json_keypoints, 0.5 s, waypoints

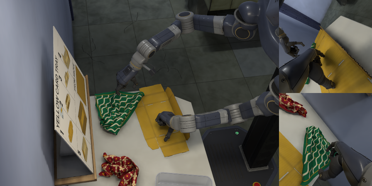R 634 -136 80, 0 0 -100, 93 37 0, 45, tips 16 6 118, 16 90 121, 5 43 82, -10 40 66, -22 39 60. L 492 62 14, 38 0 -93, -4 100 -2, 68, tips 15 11 122, 15 -99 125, 6 -44 75, -10 -40 67, -22 -39 60. Base. Camera 765 977 1484, -11 -61 -79, -99 16 1
{"right": {"points": [633.9, -136.1, 199.6, 603.9, -147.7, 79.5, 664.8, -123.7, 79.8], "thumb": [15.6, 6.0, 118.2], "index": [15.8, 89.6, 120.5], "middle": [5.2, 43.3, 82.3], "ring": [-10.0, 40.3, 66.0], "little": [-21.5, 39.3, 59.7]}, "left": {"points": [446.6, 62.5, 124.7, 490.0, 106.1, 12.8, 493.2, 18.4, 14.3], "thumb": [14.6, 11.5, 122.3], "index": [15.3, -98.8, 125.2], "middle": [5.9, -43.7, 74.7], "ring": [-9.8, -39.6, 66.7], "little": [-21.6, -38.6, 59.8]}, "base": [0.0, 0.0, 0.000]}

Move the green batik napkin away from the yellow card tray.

{"right": {"points": [635.9, -136.4, 198.1, 582.1, -157.2, 78.0, 690.0, -114.7, 78.3], "thumb": [15.7, -11.8, 123.6], "index": [23.6, 105.9, 124.5], "middle": [6.3, 105.9, 125.4], "ring": [-10.0, 40.3, 66.1], "little": [-21.3, 39.3, 59.8]}, "left": {"points": [447.4, 60.0, 101.7, 488.0, 99.6, -10.1, 488.7, 27.1, -12.0], "thumb": [18.5, 7.7, 122.9], "index": [28.4, -91.0, 127.2], "middle": [6.0, -43.3, 74.8], "ring": [-9.8, -39.7, 66.8], "little": [-21.3, -38.3, 60.4]}, "base": [-0.1, 0.0, 0.000]}
